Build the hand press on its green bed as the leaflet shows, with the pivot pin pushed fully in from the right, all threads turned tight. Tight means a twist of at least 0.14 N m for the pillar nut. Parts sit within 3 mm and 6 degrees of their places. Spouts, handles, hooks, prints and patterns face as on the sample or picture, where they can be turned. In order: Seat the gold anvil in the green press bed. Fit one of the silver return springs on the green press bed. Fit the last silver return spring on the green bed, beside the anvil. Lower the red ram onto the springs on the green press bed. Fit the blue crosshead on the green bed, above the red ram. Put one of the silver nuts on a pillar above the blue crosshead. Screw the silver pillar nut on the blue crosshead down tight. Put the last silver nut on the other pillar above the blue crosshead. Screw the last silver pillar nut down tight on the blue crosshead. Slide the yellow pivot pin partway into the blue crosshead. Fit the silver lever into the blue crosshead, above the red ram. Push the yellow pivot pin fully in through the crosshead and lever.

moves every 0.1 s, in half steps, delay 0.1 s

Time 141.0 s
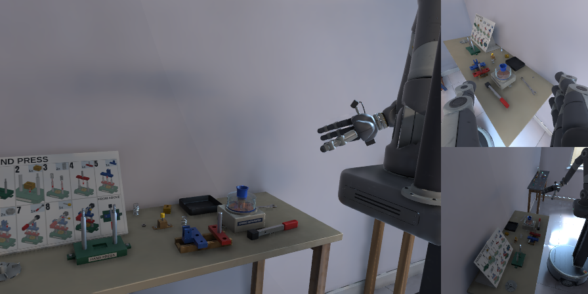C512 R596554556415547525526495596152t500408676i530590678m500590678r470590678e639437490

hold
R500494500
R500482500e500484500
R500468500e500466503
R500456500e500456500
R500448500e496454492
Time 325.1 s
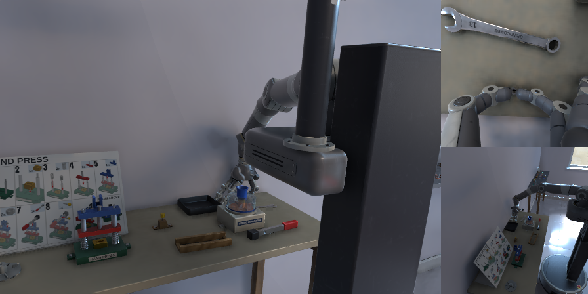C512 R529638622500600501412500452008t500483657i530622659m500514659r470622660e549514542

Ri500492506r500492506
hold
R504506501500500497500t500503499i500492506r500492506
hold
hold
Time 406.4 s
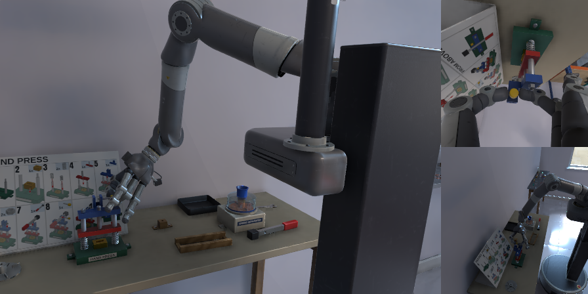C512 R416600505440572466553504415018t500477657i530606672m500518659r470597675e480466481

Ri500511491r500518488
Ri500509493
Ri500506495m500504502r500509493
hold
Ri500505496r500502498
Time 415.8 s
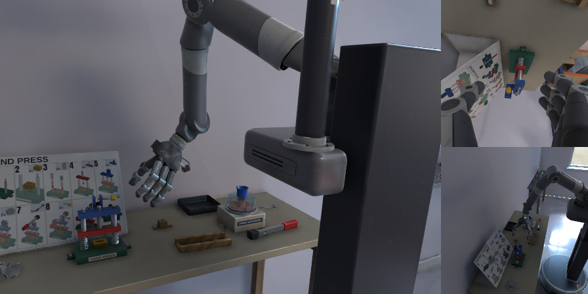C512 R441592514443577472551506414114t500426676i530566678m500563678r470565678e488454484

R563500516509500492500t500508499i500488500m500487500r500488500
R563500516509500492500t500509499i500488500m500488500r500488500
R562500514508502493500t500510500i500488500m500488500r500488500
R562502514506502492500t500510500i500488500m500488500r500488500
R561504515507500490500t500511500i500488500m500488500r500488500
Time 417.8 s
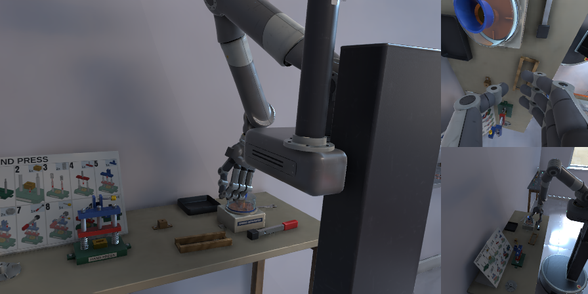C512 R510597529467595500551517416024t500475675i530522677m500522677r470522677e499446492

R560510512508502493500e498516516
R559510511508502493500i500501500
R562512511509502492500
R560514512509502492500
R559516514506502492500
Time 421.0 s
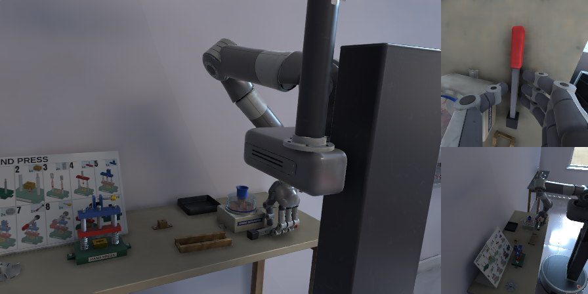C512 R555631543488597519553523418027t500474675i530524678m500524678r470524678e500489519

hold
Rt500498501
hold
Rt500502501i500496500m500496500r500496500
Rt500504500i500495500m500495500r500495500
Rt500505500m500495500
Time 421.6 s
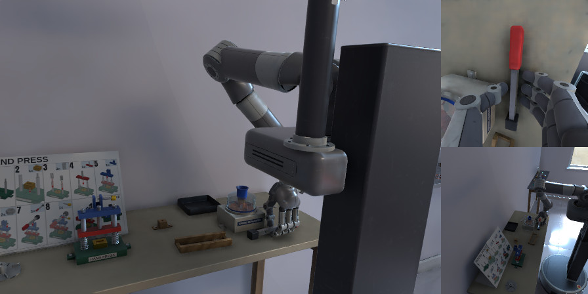C512 R555632543487597519553523418026t500474676i530524678m500524678r470524678e500490520

R497502500t500505500i500495500m500495500r500495500
Rt500505500i500495500m500495500r500495500
Rt500505500i500495500m500495500r500495500
Rt500505500i500495500m500495500r500495500
Rt500501500i500501500m500499500r500498500
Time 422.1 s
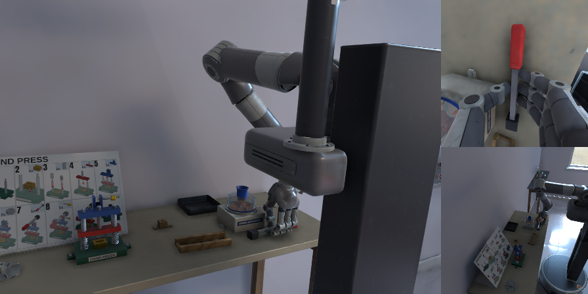C512 R554632543487597519553523418012t500481676i530517678m500516678r470516678e500490520

Rt500510496i500495498m500495498r500495498
Rt500521490i500489495m500489495r500489495
Rt500529484i500484493m500484493r500485493
Rt500527485
Rt500527486i500484494m500484494r500484494
Rt500525487m500483493r500484493
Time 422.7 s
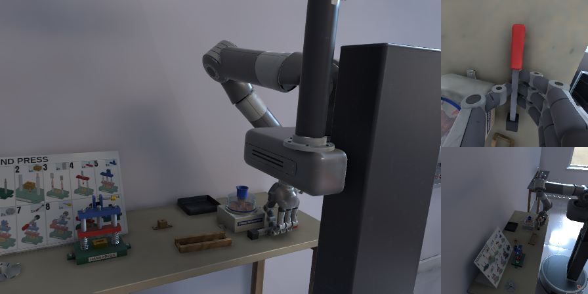C512 R554632543488597519553522418006t500485674i530515678m500515678r470515678e500490519

hold
hold
R500500500
hold
hold
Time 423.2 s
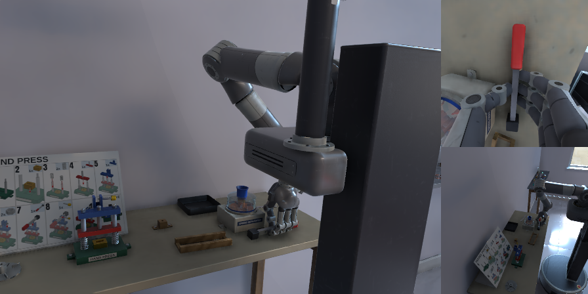C512 R554632543488597519553522418006t500486674i530515678m500515678r470515678e500490519

hold
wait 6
R500498500
R500486500
R500472500
R502462501t500524488i500482492r500483493
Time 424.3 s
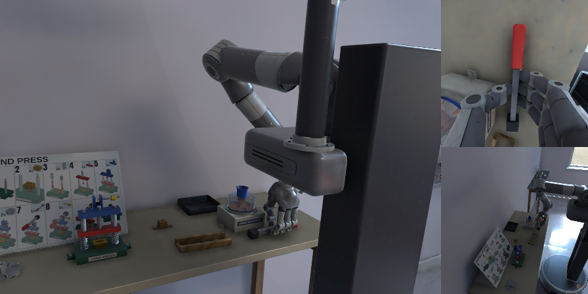C512 R554631543488597519553522418006t500486674i530515678m500515678r470515678e500489519

R503456500
R510452503
R522454507500502500500
R550466517500506500500
R574482528500508500500
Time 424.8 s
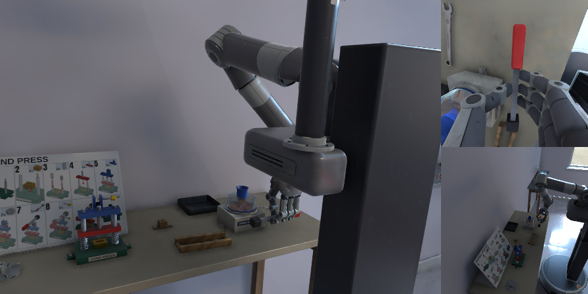C512 R556620544488597519553523418006t500486674i530515678m500515678r470515678e502478518

R588496533500508500500
R585506533500508500500
R561522522e545538536
R534534511e521546523
R512534504501502498500t500523489m500482492e509542512
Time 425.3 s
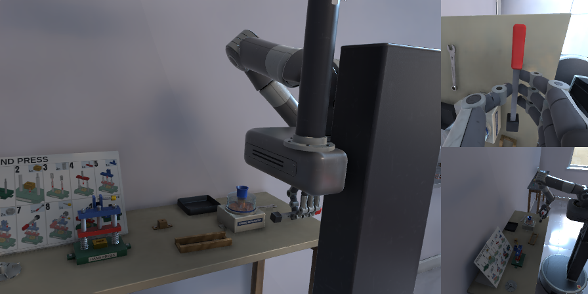C512 R578622552488597519547523415006t500486674i530515678m500515678r470515678e518485531

R504524501
R500512500
hold
hold
hold
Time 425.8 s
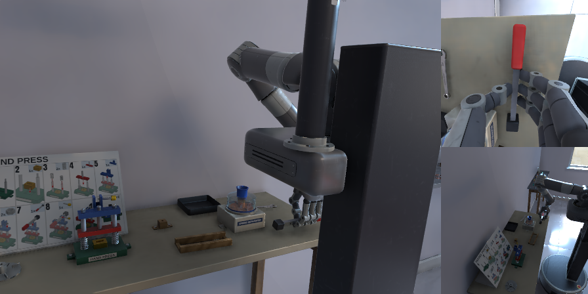C512 R579627553489597520547523414006t500486674i530515678m500515678r470515678e518488532

R501498498
hold
hold
hold
R499498502497500498500
R499502502495500496500
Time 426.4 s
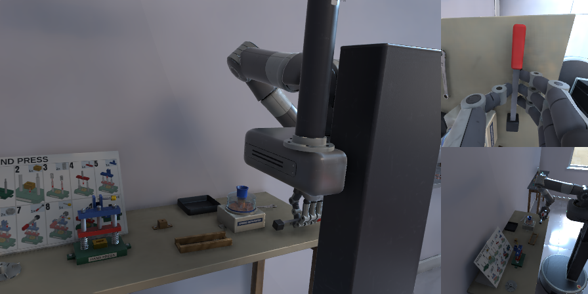C512 R579628552489597520547523414006t500486674i530515678m500515678r470515678e518489532

R496504502494500495500
R497504500492500494500
R497504500494500495500
R500504500494500495500
R499506502
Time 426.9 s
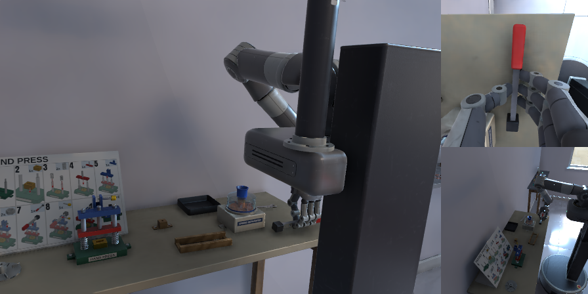C512 R578629553493599514547515413006t500486674i530515678m500515678r470515678e516489531

R500508500497500498500
R500510497t500522490i500482492r500483492
R498508499
R500502500
R500498500
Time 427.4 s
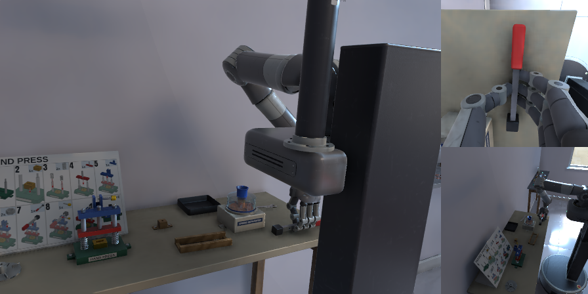C512 R578632553495599511548512413006t500485674i530515678m500515678r470514678e515492531

hold
hold
hold
R501502498t500512495i500491496m500491496r500491496
Rt500501500i500499500m500499500r500499500
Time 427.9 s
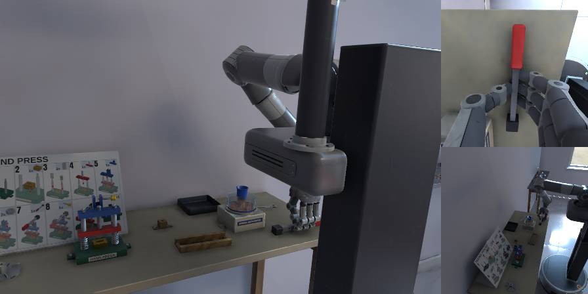C512 R578632553495599511548512413006t500485674i530515678m500515678r470514678e515492531

Rt500499500i500502500m500502500r500502500
Rt500498500i500503500m500503500r500503500
Rt500498499i500504500m500504500r500504500
Rt500493500i500508500m500508500r500508500
R500500500t500490500
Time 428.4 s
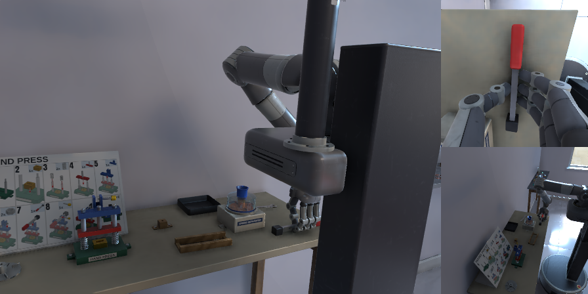C512 R578633553495599511548512413013t500481675i530518678m500518678r470518678e515492531

Rt500492501
Rt500496501m500503500r500503500
Rm500503500r500503500
R499500502
hold
Rr500501501
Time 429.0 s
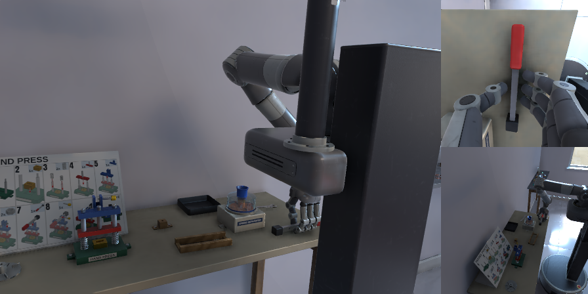C512 R578633553495599511548512413028t500473676i530524678m500525678r470525678e515492531

hold
Rr500500501
Rm500499500
hold
R500494500
R500482500
R500474500
R500470500
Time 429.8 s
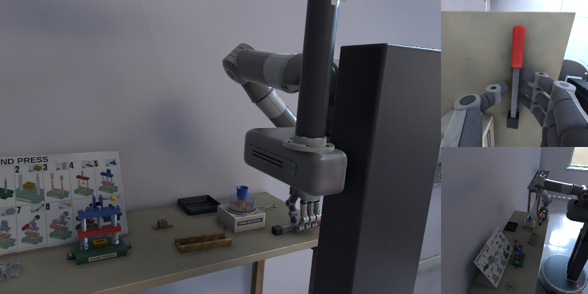C512 R578630553495599511548512413028t500473676i530524678m500525678r470525679e515490530

R501470498
R501470498
R502470501
R500474500499500502500
R500482500
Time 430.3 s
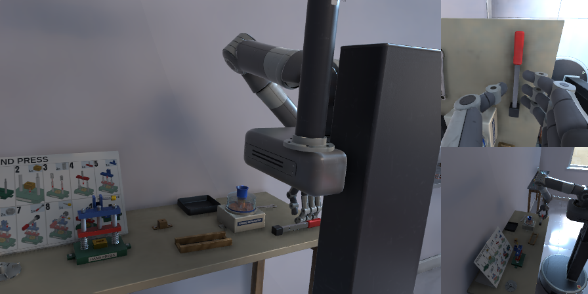C512 R578622553495599511548512413028t500473676i530524678m500525678r470525679e515483529

hold
hold
hold
Rt500497501i500505502m500503501r500505501
Rt500481506i500523504m500519505r500530505
Rt500457506i500557502m500541505r500564499
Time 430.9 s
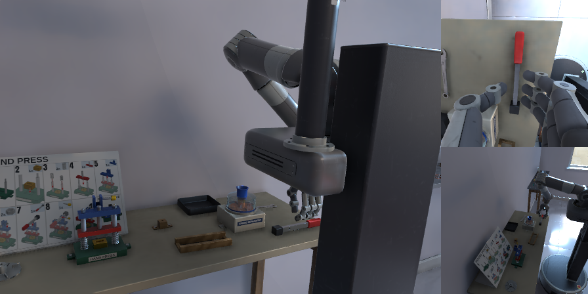C512 R578620553495599511548512413036t500470678i530530680m500529680r470532681e515481528

Rt500442500i500579488m500552501r500577488
Rt500449495i500570480m500549496r500564480
Rt500466492i500542481m500531494
Rt500484495i500519488r500516490
Ri500512491r500513490
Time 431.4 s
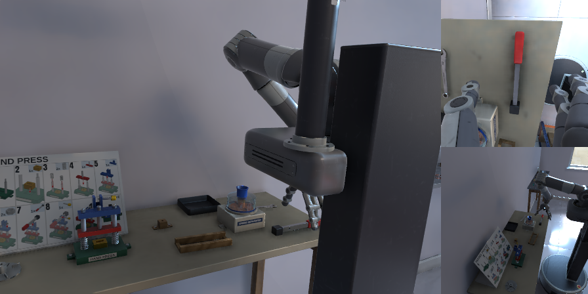C512 R578620553495599511548512413152t500411677i530613666m500588679r470613666e515481528

Ri500509493r500510492
R500500500500496500500t500507500i500507494m500492500
R500498500500490500500t500512500i500504497m500488500
R500498500500482500500m500488500
R500498500498476499500t500509499m500489500
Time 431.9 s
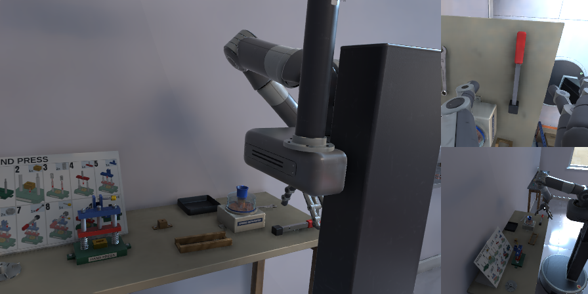C512 R578620553494599511552512416141t500416677i530625657m500581679r470624657e515481528

R498498499498470499500t500507499m500489500
R497496500498466499500t500507500m500489500e500500500
R498496499498464499500t500507500m500489500
R500498500498464499500t500507500m500489500
R500498500498466499500t500507500m500489500
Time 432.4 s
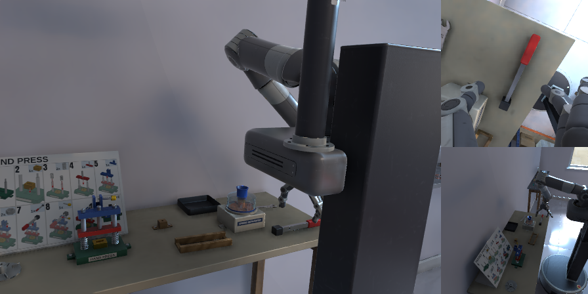C512 R578619553493599507576510436115t500427676i530625657m500565678r470624657e516480529

R498496499498466499500t500508500m500489500
R498496499498464499500t500508500m500489500
R497496500498464499500t500509500m500489500
R499498502498466499500t500509500m500488500
R500498500500466497500t500509500m500488500
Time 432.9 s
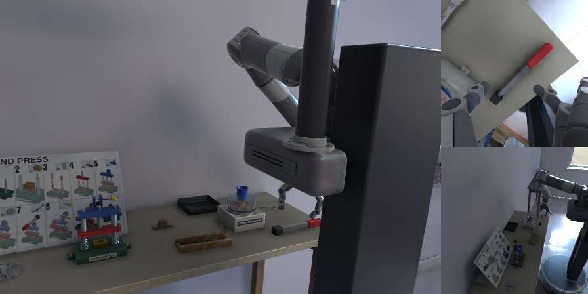C512 R577618553492600503593508465088t500437677i530625657m500549678r470624657e518478529

R498498499500466497500t500509500m500488500
R497496498498464499500t500509500m500488500e497498498
R498496499498464499500t500509499m500487499
R500498500500466497500t500511499m500488499
R500498500500466497500t500512500m500494500
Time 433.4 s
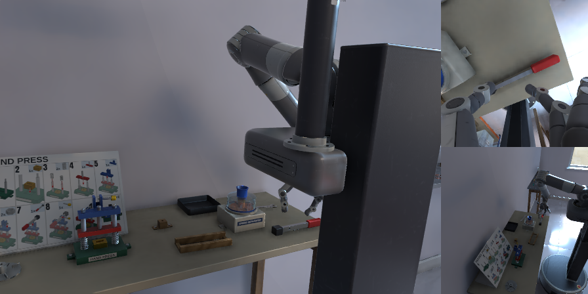C512 R577618552494600500600506502055t500451676i530625657m500529678r470624657e518477529

R498496499500464497500t500512500m500496500
R497496500500464500500t500512500
R497498500500466500500t500512500
R498498499500466497500t500512500m500499500
R498498499500464497500t500503499i500499501m500493499r500499501
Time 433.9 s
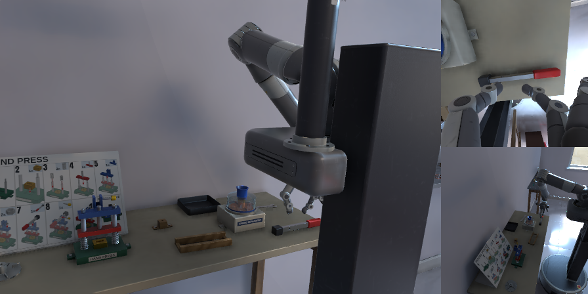C512 R577617552496600498594504535035t500467676i530625657m500525678r470624657e518474528

R498498499501464498500t500511496i500496503m500480493r500496503e495496496
R498496499501466498500t500503499i500499500m500498499r500500499
R498496499500466497500t500511498i500498501m500491497r500498502
R498498499501464498500t500500502i500503497m500512504r500503497
R498498499501464498500
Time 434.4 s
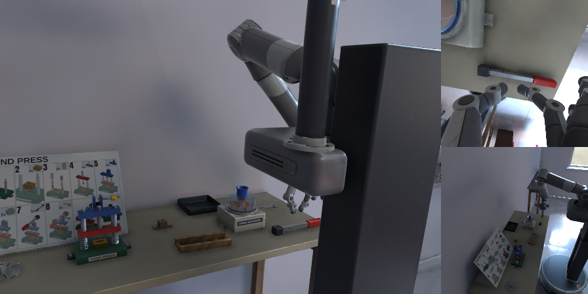C512 R576616552499600498578502562016t500476674i530622658m500515675r470623658e517473527

R498498499501466498500
R498498499501466498500
R498496499501466498500r500503497
R498496499501464498500r500503497
R500498497501464498500r500503497
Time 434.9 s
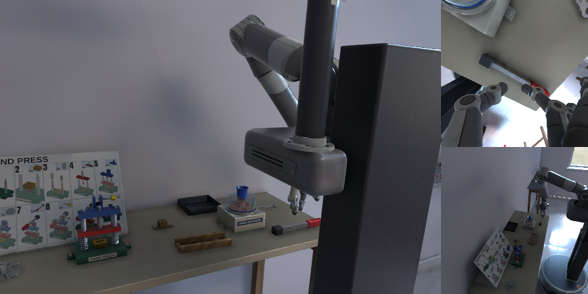C512 R576615552501600499553500585027t500474676i530624657m500524678r470619662e519470527

R498498499501466498500r500506495
R498498499501466498500e500492497
R498498499501464498500
R498498499503464500500
R500498497503466500500
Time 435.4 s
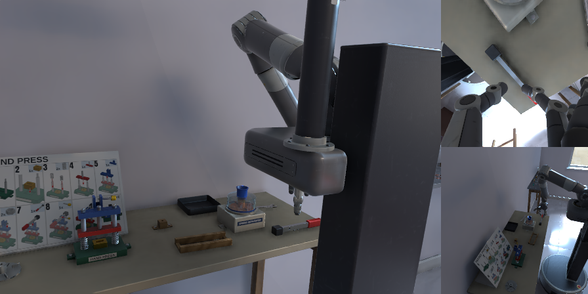C512 R575615552502600501520498598027t500474676i530624657m500524678r470624658e520467526

R500496497503466500500
R500496500501466498500
R498498499501466498500
R498498499503464500500e506492499
R498498499503464500500
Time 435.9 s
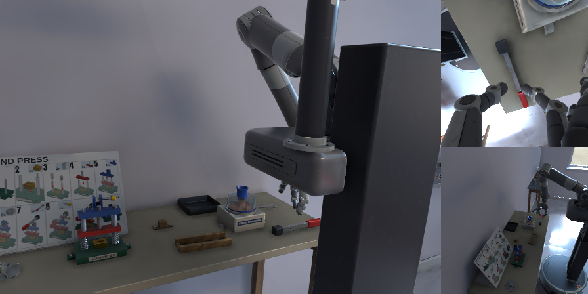C512 R575614551502600504487496599027t500474676i530624657m500524678r470625657e524463526

R498498499503466500500
R498498499502466501500
R500508500502468501500
R500526500500476500500
R500538500500486500500
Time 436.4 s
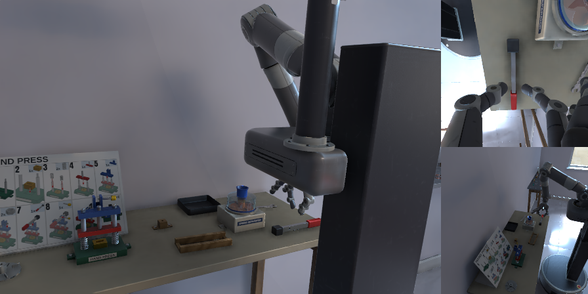C512 R575615551500600507456494590027t500474676i530624657m500524678r470625657e527461527

R499536502
R502526501
hold
R500502500
hold
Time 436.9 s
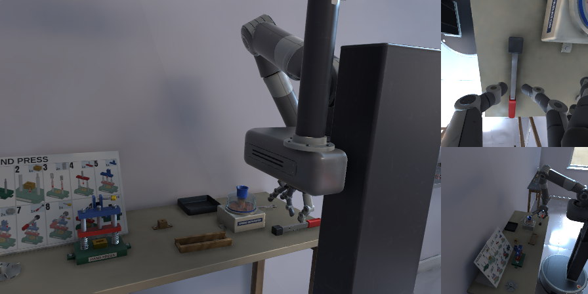C512 R575622551500600506452494588027t500474676i530624657m500524678r470625657e528468530

hold
hold
R500512500
R500524500501500498500
R499530502
R497528500
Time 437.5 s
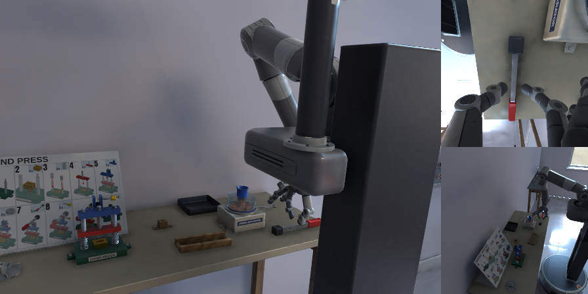C512 R575626551501600507453494588027t500474676i530624657m500524678r470625657e527471531

R500524500
R501520498
R500516500
R500514500
R500508500
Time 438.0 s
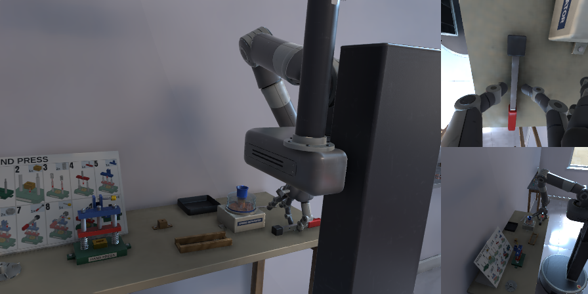C512 R575632551501600507452494588027t500474676i530624657m500524678r470625657e527477533

hold
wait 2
Rt500505500m500495500
hold
Rt500505500m500495500
Rt500505500m500495500
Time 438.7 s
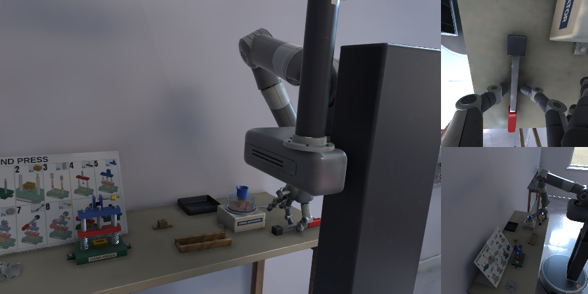C512 R575632551501600507452494588022t500476676i530624657m500522678r470625657e527478533

Rt500505500m500495500
Rt500505500m500495500
Rt500505500m500495500
Rt500500499m500495500
Rt500501500m500499500
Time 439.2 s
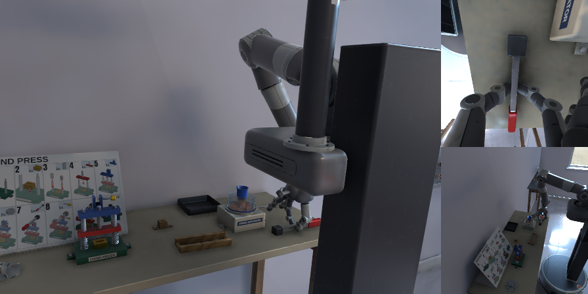C512 R575632551501600507452494588010t500482676i530624657m500515678r470625657e527478533

Rt500511495i500498502m500484492r500498501
Rt500523490i500495504m500469483r500495504
Rt500531484i500493506m500458473r500492507
Rt500529485i500492506m500460475r500492506
Ri500492506m500459474r500492506
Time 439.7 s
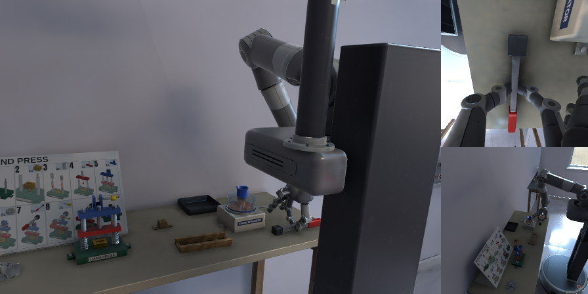C512 R575633551501600507452494588005t500484675i530619661m500513677r470619662e527478533

Ri500492506r500492506
Ri500492505r500492505
Ri500492505r500492505
Ri500492505r500492505
Ri500493504r500492505
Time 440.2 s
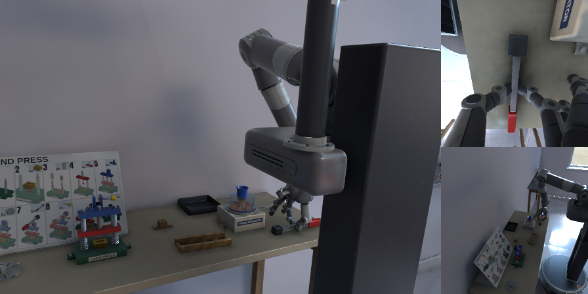C512 R575633551501600507452494588005t500484675i530608669m500513677r470606670e527478533

Ri500493504r500493504
Ri500493504r500496502
hold
R500496500i500494503r500498501
hold
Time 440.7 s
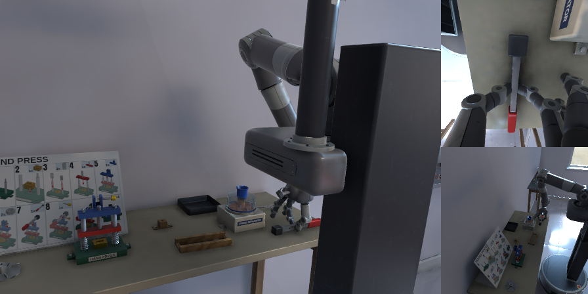C512 R575633551501600507452494588005t500484675i530598674m500513677r470599675e527478533

hold
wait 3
R500490500
R500476500
R500464500
R501458498
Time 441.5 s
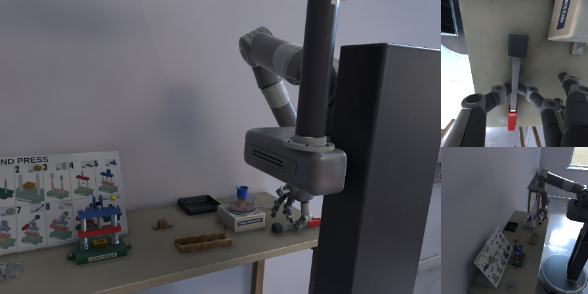C512 R575629552500600507452494588005t500484675i530595676m500513677r470598675e527474532

R495446494500502500500
R484438485500506500500
R467436473500510500500
R449436462501516498500
R435436454500520497500
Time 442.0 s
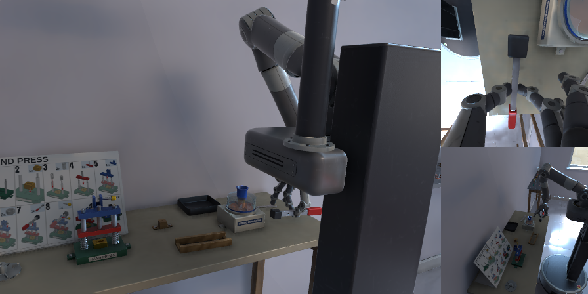C512 R571616548500600507456494590005t500484675i530595676m500513677r470598675e525461526

R428438452500522497500
R425442454498524499500
R421448456498524499500
R415452460501524498500
R411458462501524498500
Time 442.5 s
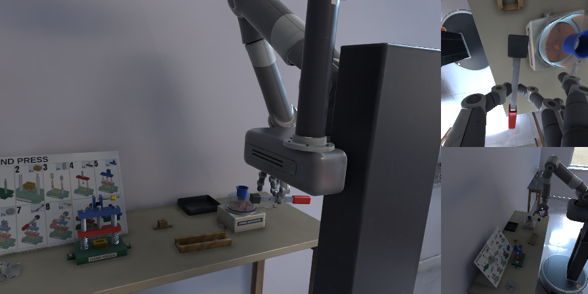C512 R551600536503600507477494597005t500484675i530595676m500513677r470598675e513442505

R412464465498524499500
R414470469498524499500
R411476472498524499500e437504404
R409478472498526499500e437514401
R405480470501526498500e445520397
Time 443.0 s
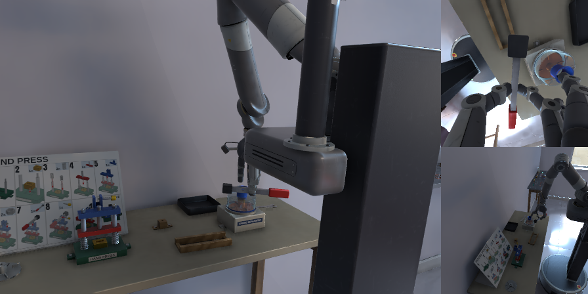C512 R527591527506600506499494600005t500484675i530595676m500513677r470598676e500436479

R403482473501526498500
R403484473500526500500
R399486475498526499500
R399488475498526499500
R399490475500526500500e469540427
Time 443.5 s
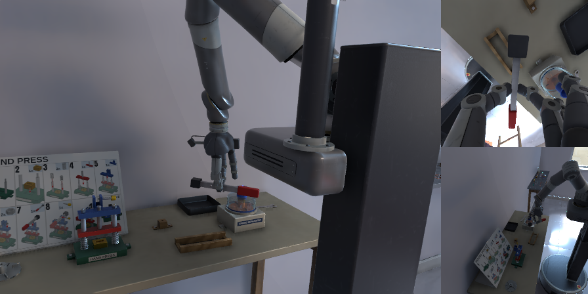C512 R500586519508600504524494597005t500484675i530595676m500513677r470598676e487442453

R399492475500528500500e470544436
R399490475498528499500
R400490473498526499500
R400490473500526500500
R401488472500526500500
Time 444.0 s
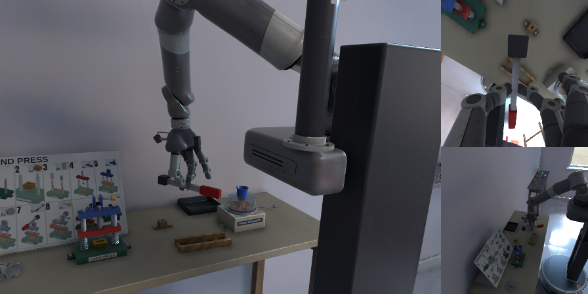C512 R471584512510599501548494588005t500484675i530595676m500513677r470598676e480453436

R403486470498526499500e484540471
R403486470498526499500
R403488470499526502500
R402488467499526502500
R402488467500528500500
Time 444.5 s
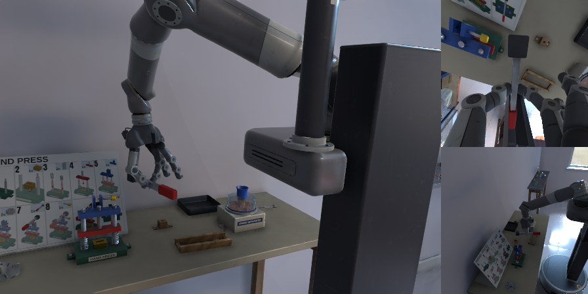C512 R444582503511599498568494573005t500484675i530595676m500513677r470598676e475464428

R402488467498528499500
R404488469497526500500e482544507
R411494472499524502500
R433514483499518502500
R456530495499510502500
